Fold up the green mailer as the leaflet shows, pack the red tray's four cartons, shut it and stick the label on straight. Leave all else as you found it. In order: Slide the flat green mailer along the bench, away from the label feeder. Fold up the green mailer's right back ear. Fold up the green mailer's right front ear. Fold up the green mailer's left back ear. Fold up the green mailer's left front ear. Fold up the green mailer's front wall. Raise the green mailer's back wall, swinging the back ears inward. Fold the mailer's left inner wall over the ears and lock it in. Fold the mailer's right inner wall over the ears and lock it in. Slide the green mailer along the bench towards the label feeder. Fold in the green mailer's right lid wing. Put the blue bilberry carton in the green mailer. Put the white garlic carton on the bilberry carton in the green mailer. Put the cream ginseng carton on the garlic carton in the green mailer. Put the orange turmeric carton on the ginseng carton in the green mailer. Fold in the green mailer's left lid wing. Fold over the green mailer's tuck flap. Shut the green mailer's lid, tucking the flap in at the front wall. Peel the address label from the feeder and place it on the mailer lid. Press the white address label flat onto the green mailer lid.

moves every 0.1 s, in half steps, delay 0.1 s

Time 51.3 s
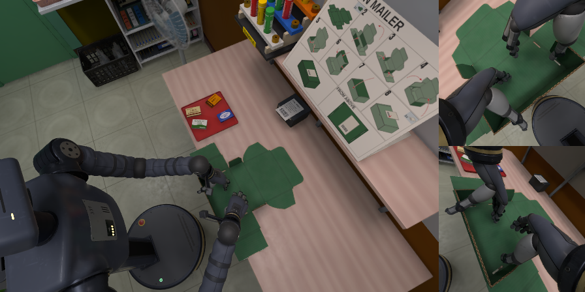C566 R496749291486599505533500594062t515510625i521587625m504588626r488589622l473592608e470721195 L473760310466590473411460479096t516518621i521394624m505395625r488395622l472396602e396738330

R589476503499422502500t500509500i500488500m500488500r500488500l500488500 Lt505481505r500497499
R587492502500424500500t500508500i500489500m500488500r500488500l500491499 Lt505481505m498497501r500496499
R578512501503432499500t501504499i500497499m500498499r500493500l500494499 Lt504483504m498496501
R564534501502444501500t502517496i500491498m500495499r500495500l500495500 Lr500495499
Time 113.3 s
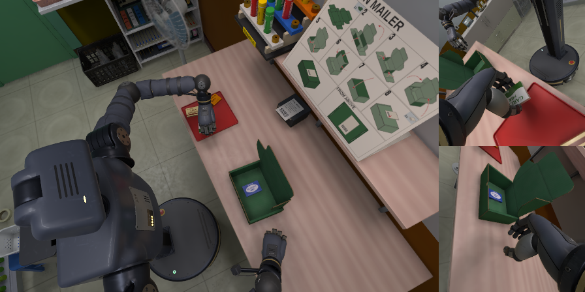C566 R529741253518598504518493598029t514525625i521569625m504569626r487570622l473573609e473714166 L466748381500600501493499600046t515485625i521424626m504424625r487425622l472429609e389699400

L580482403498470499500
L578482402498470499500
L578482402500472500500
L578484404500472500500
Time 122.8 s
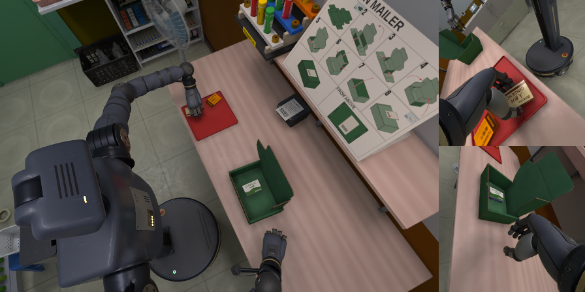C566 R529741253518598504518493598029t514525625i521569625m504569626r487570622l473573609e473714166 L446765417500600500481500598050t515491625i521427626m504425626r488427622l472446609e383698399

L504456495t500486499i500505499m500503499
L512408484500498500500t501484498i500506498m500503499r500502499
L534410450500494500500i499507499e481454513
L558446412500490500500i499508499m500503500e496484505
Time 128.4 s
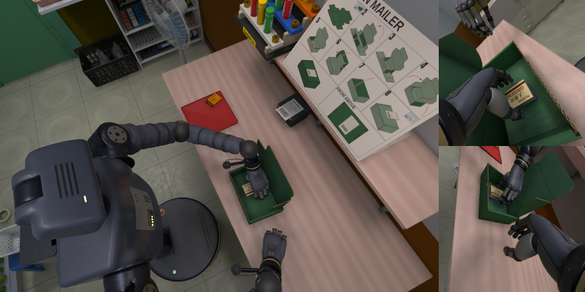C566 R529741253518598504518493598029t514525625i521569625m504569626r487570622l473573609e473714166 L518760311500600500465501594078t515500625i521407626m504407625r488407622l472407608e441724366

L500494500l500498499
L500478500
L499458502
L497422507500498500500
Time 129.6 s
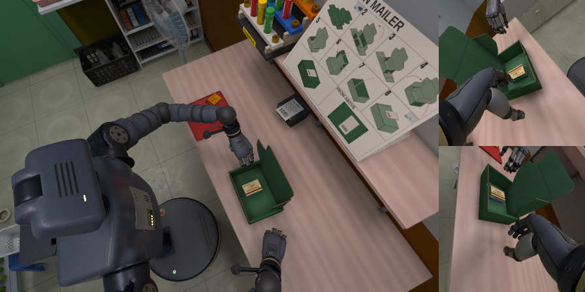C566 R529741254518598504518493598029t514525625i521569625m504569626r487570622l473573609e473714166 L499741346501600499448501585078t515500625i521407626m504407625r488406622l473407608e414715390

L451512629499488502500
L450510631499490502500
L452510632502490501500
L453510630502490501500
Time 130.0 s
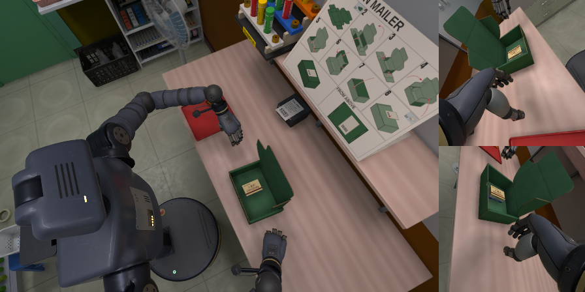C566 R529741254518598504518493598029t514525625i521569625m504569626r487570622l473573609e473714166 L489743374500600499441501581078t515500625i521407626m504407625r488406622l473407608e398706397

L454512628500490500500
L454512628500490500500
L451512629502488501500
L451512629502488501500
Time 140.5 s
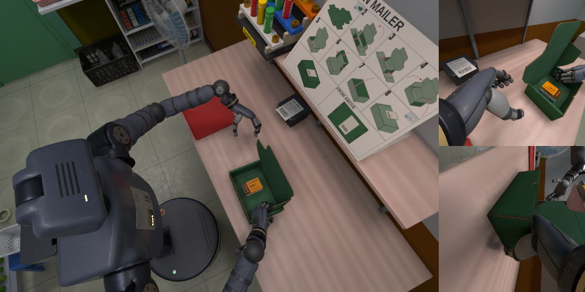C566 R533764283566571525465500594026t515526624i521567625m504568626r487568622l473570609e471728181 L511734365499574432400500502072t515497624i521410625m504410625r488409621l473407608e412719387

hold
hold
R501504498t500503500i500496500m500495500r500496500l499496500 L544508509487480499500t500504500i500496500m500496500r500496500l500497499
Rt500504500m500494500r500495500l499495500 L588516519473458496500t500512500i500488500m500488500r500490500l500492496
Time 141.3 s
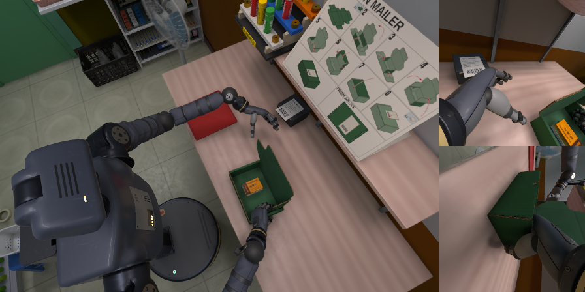C566 R533764283566571525465500594014t515531624i521561625m504560626r487561622l472562610e471728182 L534738369528556422406500466096t515511623i521397625m504395625r487396622l472399604e421724378

R502518496t500499500i500495500m500494500r500495500l500494500 L539506454485476495500
R502522496i500495500m500494500r500495500l500494500 L512502440493488497500
R500526496i500495500r500494500 L492502455
R502528496t500502500i500497500m501498499r500494500l500496500 L483502479
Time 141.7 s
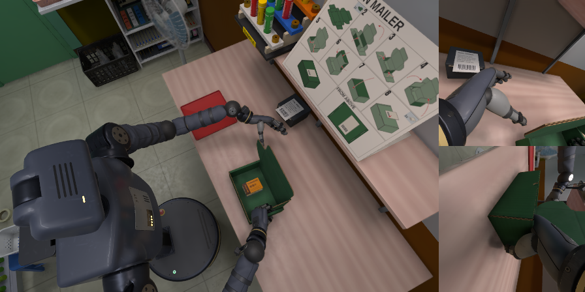C566 R532765283565572525465499594008t515530624i521554626m503553627r487554622l472554610e471728182 L540738358542548423412499452096t515512623i521395624m504394625r487393622l473399604e422730369

Rt501514496i500495497m501496497r500494500l500496500 L476504491
R503528495t503525491i499490495m501493496r501496498 L472506489
Rt504532486i499487493m500491495r501494497l501497499 L468506488
L467506485
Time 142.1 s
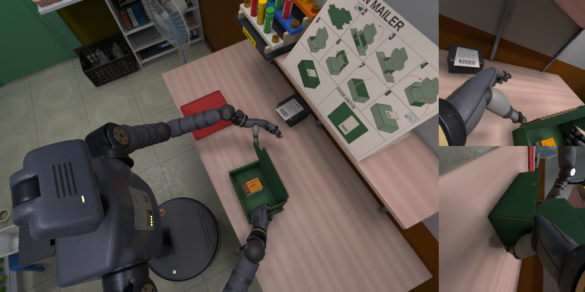C566 R532765283564572525464499593004t514533624i521552624m504552625r487552622l472552610e472727182 L534738356542548423412500452096t516510624i521395624m504394625r487393622l473399604e415732369

Rt504531487i499487494r501495498l501497499 L466506478t499503499
Rm502491496 L471508467
L483506457t500506498
L495504449t500507498
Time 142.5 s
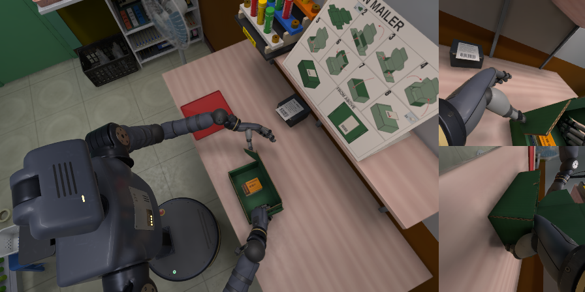C566 R532765283564572525464499593004t514533624i522551624m504552625r487552622l472552610e472727182 L527739350542548423412500452096t515508624i521395624m504394625r487393622l473399604e408735368

L512504446t500508498
L525504446
L538504451t502505498
L545504459t502502499
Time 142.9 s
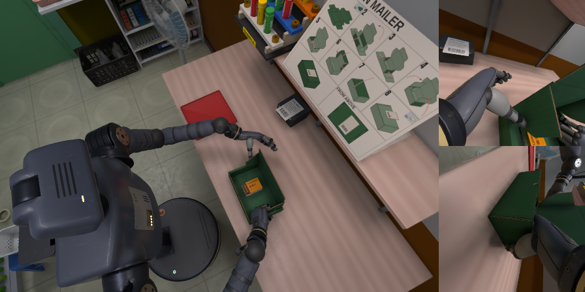C566 R532765283564572525464499593004t514533624i522552624m505552626r487552622l472552610e472727182 L529740341542548422412500453096t513515622i521395624m504394625r487393622l473399604e409737364

L554502470
L559502481t503499501
L557504491t503497502
L547506498t502495502
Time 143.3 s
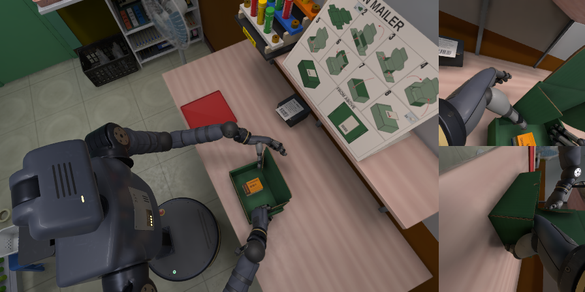C566 R533765283565572525464500593004t515533624i522551624m505551625r488551622l472551610e472727182 L540739336541547422412499453096t515518621i521395624m504394625r487393622l473399604e421736359

L529506498t502494502
Lt501494502
L510504498500498500500t501494502
Lt501494502
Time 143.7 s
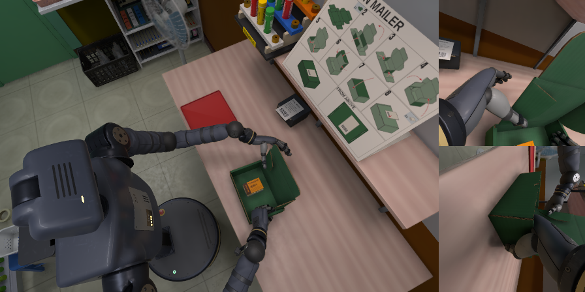C566 R533765283565572525465500594004t515533624i522551624m505551625r488551622l472551610e472727182 L543740336541547422412499453096t516515622i521395624m504394625r487393622l473399604e424735359

Lt501494502
Lt500494502
hold
hold
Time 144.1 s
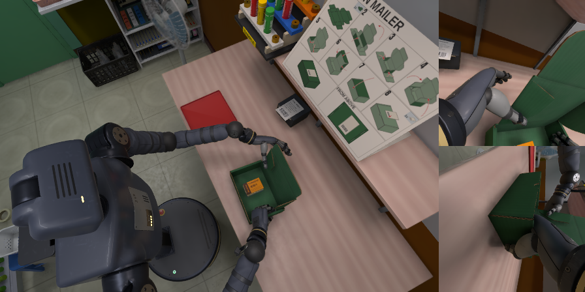C566 R533765283565572524465500594004t515533624i522551624m505551625r488551622l472551610e472727182 L543740336541547422412499453096t516512623i521395624m504394625r487393622l472398604e424735359

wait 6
Lt500496501
hold
hold
hold
Lt501496501
L503504499t501496500
L481502498t501497500
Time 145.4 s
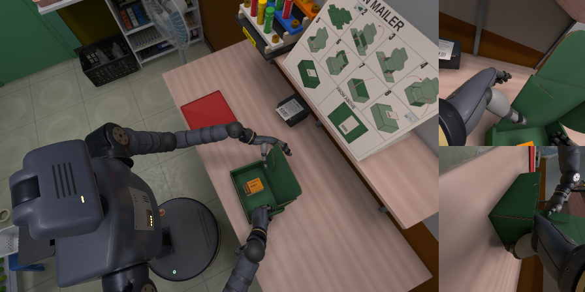C566 R533765283565572524465500594004t515533624i522551624m505551625r488551622l472551610e471727182 L543740336541547422412499453096t515510623i521395624m504394625r487393622l472398603e424736359

L458502500
L447502509
L451502519t501499500
L463502527e461500513
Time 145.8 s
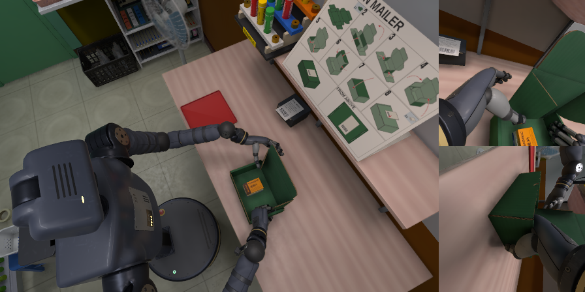C566 R533765283565572524465500594004t515533624i522551624m505551625r488551622l472551610e471728182 L532739338542547423412500452096t515509623i521395624m504394625r487393622l472398603e413737361

L474502532t500501501
L482502534t500503501
L489502533t499503500
L495504520
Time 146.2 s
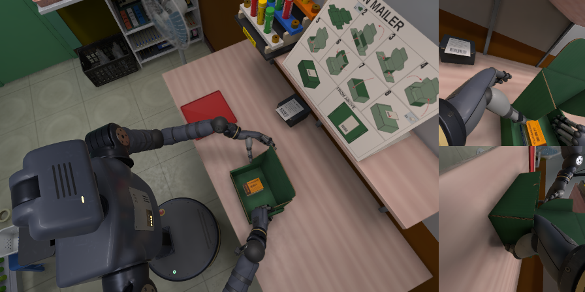C566 R533765283565572524465500594004t515533624i522551624m505551625r488551622l472551610e471727182 L527739344542547423412500452096t515511623i521395624m504394625r487393622l472397603e408736364

hold
hold
L506502501
hold
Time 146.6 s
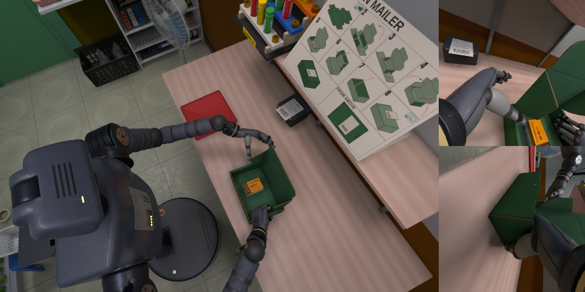C566 R533765283565572524465500594004t515533624i522551624m505551625r488551622l472551610e471727182 L527739345542547422412500452096t515512623i521395624m504394625r487393622l472397603e407736365

hold
L506504501
L508506502
hold
hold
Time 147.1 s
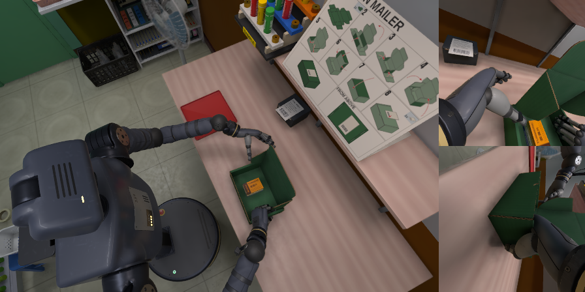C566 R533765283565572524465500594004t515533624i522551624m505551625r488551622l472551610e471727182 L527740345542547422412500452096t515512623i521395624m504394625r487393622l472397603e408736365

R500518496t503528489i498489495m500492496 L504502500
R500508496t501513496i499495498m500496498r500498499l500499500
R502500496t500499500i501500500m501500500r500501500l500501500e486506496
R502494496t500498500i501501500m500502500r500502500l500502500e488504497
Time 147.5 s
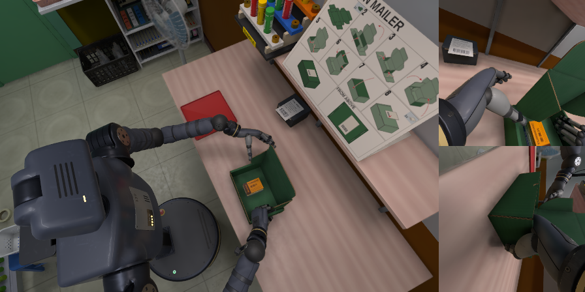C566 R533765283564573524465500594006t515531624i522552625m505552626r487552622l472551610e471728182 L528740346542547422412499452096t515512623i521395624m504394625r487393622l472397603e408736365

R499492497t500498500i500503500m500503500r500503500l499503500
R495486497503500499500t499497500i500504500m500504500r500504500l500504500
R476468489502500510500t500492499i500511500m500511499r500514500l500513500
R458446481502500521500t500493500i500511501m500511500r500511500l500516500
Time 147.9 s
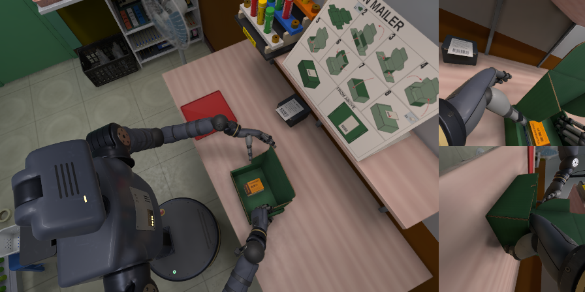C566 R531761282563573525465499594016t515527624i522558625m505558625r487558622l472557610e470727180 L528740346542547422412499452096t515512623i521395624m504394625r487393622l472397603e408736365

R447436476500502529500t500498500i499509501m499510500r500508499l500511499
R447432476497504534500t500502500r500504499l501506499
R454420481494510552500t500503500i499502500
R462408491492520565500
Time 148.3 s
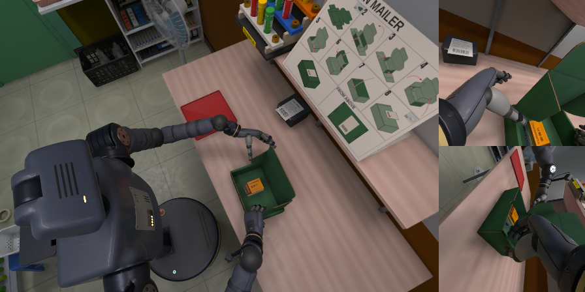C566 R519746277542588522470491595027t515525624i521566626m504567625r487567621l473570609e474721176 L528740345542547422412499452096t515512623i521395624m504394625r487393622l472397603e408736365

R475404515502544554500
R487406538511568534500
R489408548517582521500e512538578
R492404551520584518500e516542604
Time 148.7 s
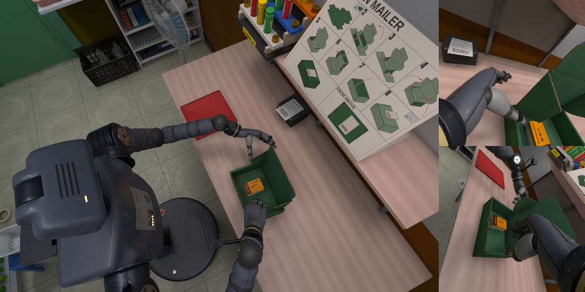C566 R514727282522596515517481597027t515526624i521567625m504568625r487568621l473570609e480724187 L528740345542547422412499452096t515512623i521395624m504394625r487393622l472397603e408736365

R496402556527582517500e522534625
R505400560535576510500e518524632
R520406567552556498500e496524604
R533412572565534484500e469530567 L495494497
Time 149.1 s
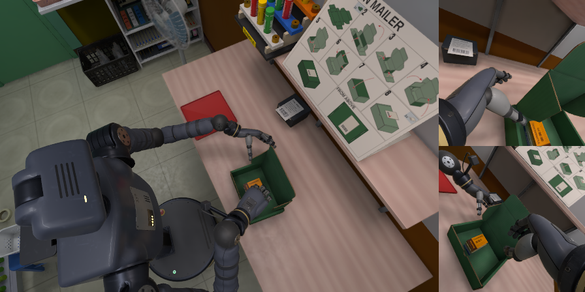C566 R516705296526592529563461567027t515526624i521567625m504568625r487568621l473570609e483730211 L528740346542547422412499452096t515512623i521395624m504394625r487393622l472397603e408736365

R543430568571514471500e446536526 L472464489
R549444565570500462500 L448434483500502500500
R553454562567496456500e445530499 L463446476
R559458563567494456500e468518507 L495478469
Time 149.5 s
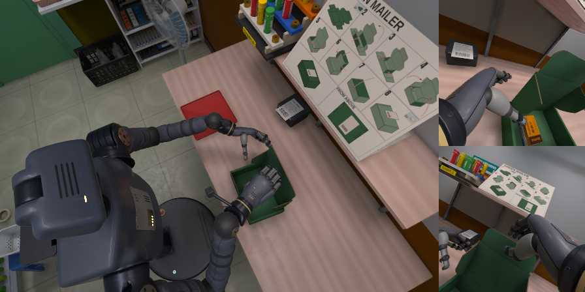C566 R527690311547558567551421533027t515526624i521567625m504568625r487568621l473570609e472737215 L520730342541548422412500453096t515512623i521395624m504394625r487393622l472397603e403736366

R570482559551494466500e490506522 L518498466498502499500
R583512549529496480500 L524502467
R566518533511498490500 L516502474
R529510513
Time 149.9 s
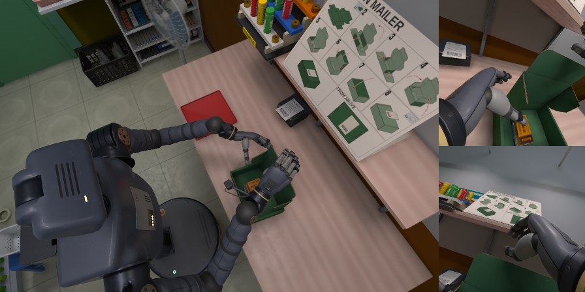C566 R542688322552531579536408513027t515526624i521567625m504568625r487568621l473570609e473736221 L524730336541547422411499454096t515512623i521395624m504394625r487393622l472397603e407737363

hold
hold
hold
hold
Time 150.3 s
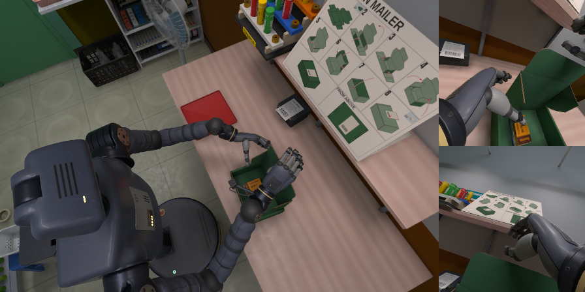C566 R543688322552531579535407513027t515526624i521567625m504568625r487568621l473570609e473736222 L524730336541547422411500454096t515512623i521395624m504394625r487393622l472397603e407737363

hold
L498500499
R500500500 L496498500
hold
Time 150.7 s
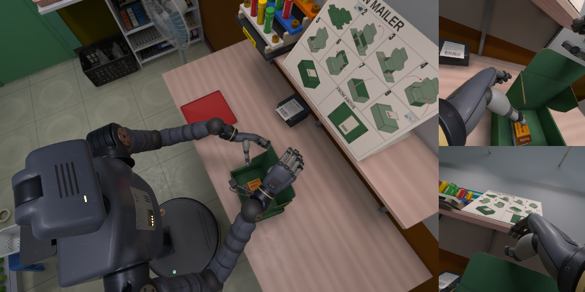C566 R543689322552531579535407513027t515526624i521567625m504568625r487568621l473570609e473736222 L524730336541547422411500454096t515512623i521395624m504394625r487393622l472397603e407737363

L500500500
hold
R499504497 L503500499
R496514494 L513502500
R494524493503502499500 L522504501501502498500
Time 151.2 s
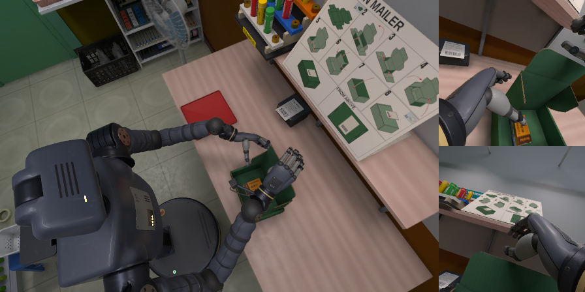C566 R543689322552531579535407513027t515526624i521567625m504568625r487568621l473570609e472737221 L524730336541547422411499454096t515512623i521395624m504394625r487393622l472397603e408737363

R494524495 L515502500
R492518498500500500500
R486514496
R481512493t499492502
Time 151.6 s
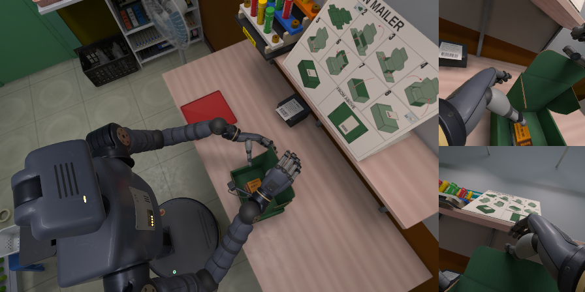C566 R541692321553530580535407512020t515533623i521567625m504568625r487568621l473570609e468739221 L526730336540547421411500454096t515513623i521395624m504394625r487393622l472397603e410737363

R477512494t499490502
R477510494t499490502 L497500503
R481508493t499489501 L480500515
R486510496t499488501 L473500534t502498501
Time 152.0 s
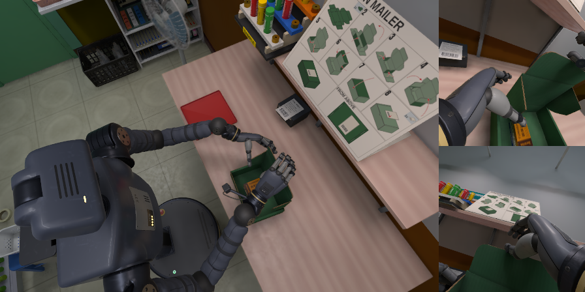C566 R536693319553530580535407511021t515532624i521567625m504568625r487568621l473570609e464741219 L526731336540547421411500454096t514513623i521395624m504394625r487393622l472397603e408737363

R491510500t499487501 L498510561503500503500
R493512501t498486502 L536524579506502505500t501500500
R497514501t498486502 L582536571511504505500
R499516502t498485502 L610544549513504506500t499501500
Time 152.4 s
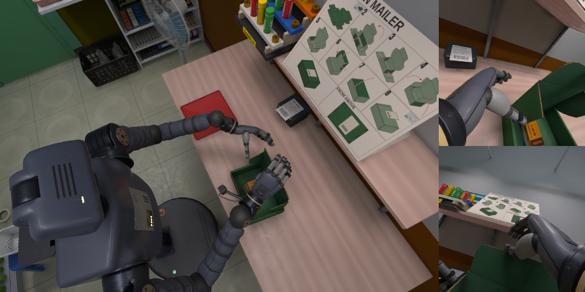C566 R533693318553529580535407511022t516531623i521567625m504568625r487568621l473570609e462741218 L528734349539550423411500455096t516512623i521395624m504394625r487393622l472397603e414732370

R497516501 L609546506513504506500
R497518501t498483502 L593550466509504504500
R496520500t498482502 L564552424505502503500
R496520500t498481502 L538556403504502502500
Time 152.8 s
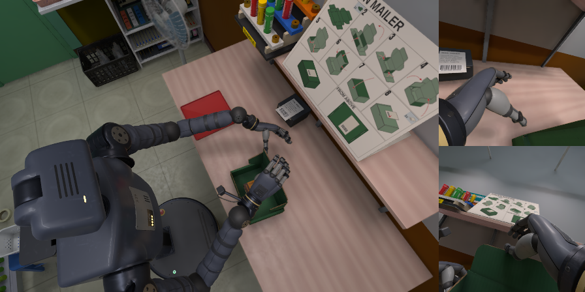C566 R532693317553529580534407511021t516532623i521567625m504568625r487568621l473570609e461742218 L549744348534557425409500458096t515513623i521395624m504394625r487393622l472397603e432729364

R497522501t497479502 L515562410502504501500
R495526502t497478502 L502560435
R483536499t496477502 L490540465
R470546493t495476502 L487516485
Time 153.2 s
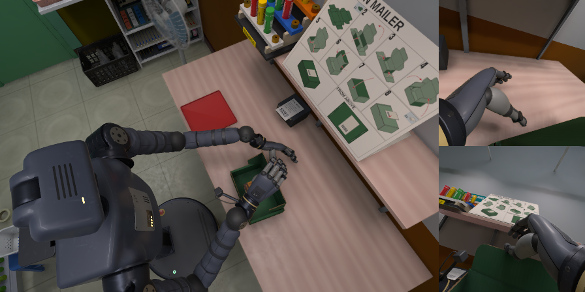C566 R529694316553529580534407511020t517532623i521567625m504568625r487568621l473570609e457743217 L551755332533558425408500460096t515513623i521395624m504394625r487393622l472397603e433733356

R460558490t495473502 L493502497
R460570490496502505500t494469502
R469572495495500511500t494469502
R478552494496500514500t495482500 L502502501
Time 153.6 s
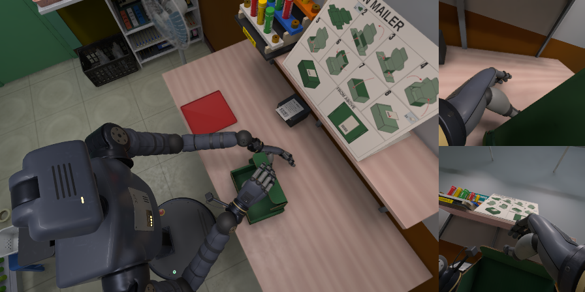C566 R520704313553531579537408512037t515516625i521567625m504568625r487568621l473570609e443745213 L549756330533558425408500460096t515512623i521395624m504394625r487393622l472397603e431734356

R486530496496500509500t497492500
Rt497497500
Rt498501500
Rt498504500
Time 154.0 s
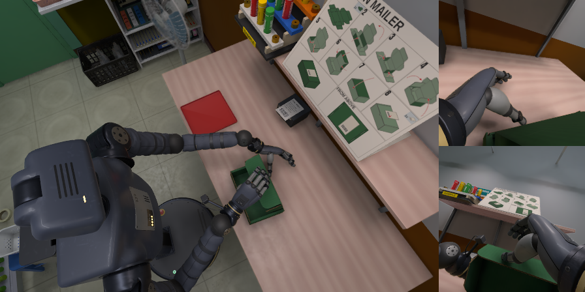C566 R517709313551535579541410514042t514511626i521567625m504568625r487568621l473570609e441746212 L549756330533558425408500460096t515512623i521395624m504394625r487393622l472397603e431734356

Rt498506499
R513504500496500514500t498495498i500510500m500509500r500509500l500509500
R532506497487498538500t499492498
R540510499479498561500t499490499
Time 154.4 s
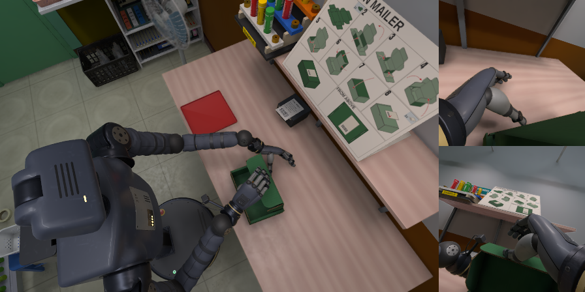C566 R518709313549538578545412515036t514519625i521569625m504570626r487570621l473572609e442745212 L549756331533558425408500460096t515512623i521395624m504394625r487393622l472397603e431734356

R532520502471500577500e621470505
R520526505468500584500t496494500e628458519
R512532503465498590500e625450536
R502534501468498584500t495497500e606446533
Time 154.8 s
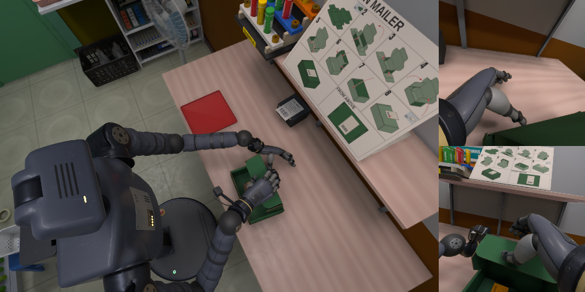C566 R524714313513573567586458529049t516513624i521577625m504577626r487577621l473579609e473737215 L549756330533558425408500460096t515512623i521395624m504394625r487393622l472397603e431734356

R487528494480500548500e552470511
R475524488494500508500t497501501e491504487
R465528486506500483500t497502501e442532473
R458532485511500467500t499502500i500499500m500499500l500497500e419540456
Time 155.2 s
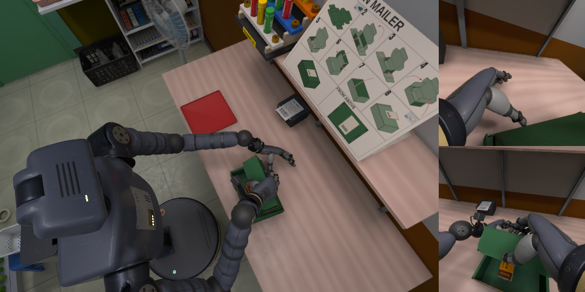C566 R521720312490581558594488533051t515511624i521577625m504577626r487577621l473579609e478734216 L550757331533558425408500460096t515512623i521395624m504394625r487393622l472397603e431734356

R457538484513500458500t500509499i500496499m500498499l500501500e404538440
R460542486516500457500t501515498i500493499m500496499r500499500l500495500
R470544488515500458500t501518498i500493499m500495499
R477544492514500460500t501513499i500496500
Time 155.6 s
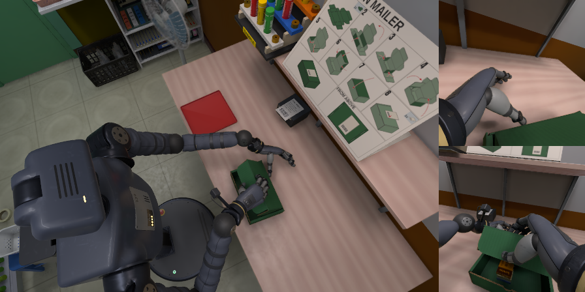C566 R512727309513574566586458530043t516517624i521573625m504575625r488577621l473576609e456742203 L549756330533558425408500460096t515512623i521395624m504394625r487393622l472397603e431734356

R483548494514500460500t500508499i500496500m500495500l500499500
R485552495513502462500t499503500
R486546496510502469500t499501500i500499500m500497500
R487538499506500478500t499500500i500501500m500499500 Lt500505499
